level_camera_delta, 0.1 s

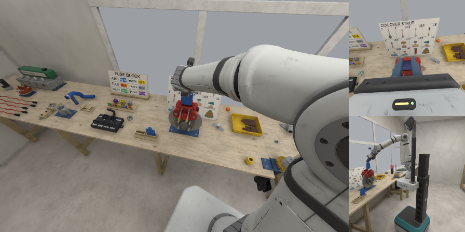R 67 370 519, 17 69 71, 97 0 -23, 22. Base. Head 31 48. Camera 765, 0 74 67, 100 0 0

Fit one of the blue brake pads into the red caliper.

R500513502501501500478 B500500500
